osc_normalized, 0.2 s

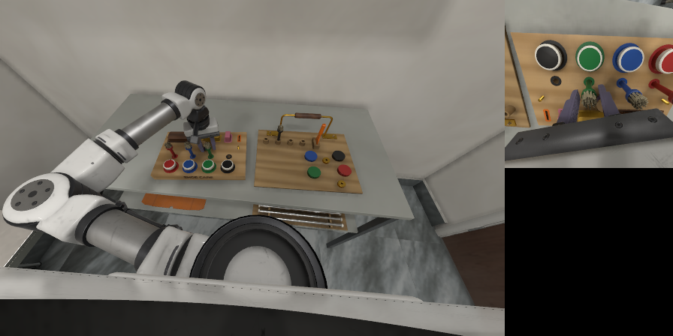R 664 208 95, 1 0 -100, -32 95 0, 35. Base. Head 4 56. Camera 241 5 597, 56 4 -83, 7 -100 0

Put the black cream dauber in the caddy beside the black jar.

[0.001, -0.002, 0.003, 0.000, 0.000, 0.000, 0.37, 0.000, 0.000, 0.000, 0.000, 0.000]
